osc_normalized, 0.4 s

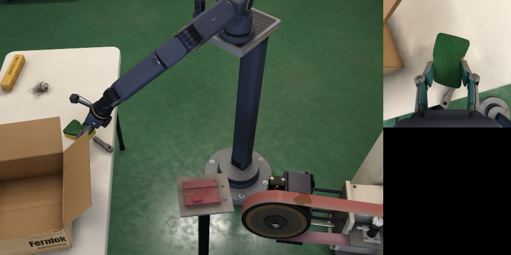R 715 -196 817, 30 -51 -81, -86 -51 0, 49. Camera 1256 800 1960, -51 -46 -73, -66 75 -1

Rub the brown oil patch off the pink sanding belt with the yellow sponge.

[-0.245, 0.330, -0.019, 0.002, 0.009, 0.399, 0.11]
